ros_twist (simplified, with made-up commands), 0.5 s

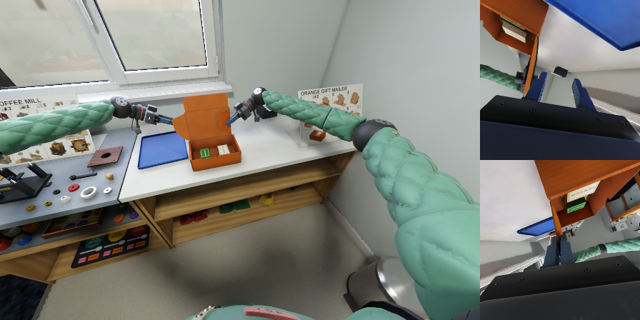R 886 18 924, -28 80 -52, -96 -25 14, 5. L 884 295 943, 35 -78 -52, 87 48 -14, 50. Base. Camera 148 -2 1347, 73 -4 -68, -6 -100 0

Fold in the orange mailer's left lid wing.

right_twist: {linear: {x: -0.001, y: 0.000, z: 0.001}, angular: {x: 0.00, y: 0.00, z: 0.00}}
right_gripper: {position: 0.000}
left_twist: {linear: {x: -0.073, y: -0.062, z: 0.014}, angular: {x: 0.00, y: 0.00, z: -0.36}}
left_gripper: {position: 0.070}
cmd_vel: {linear: {x: 0.000, y: 0.000}, angular: {z: -0.002}}
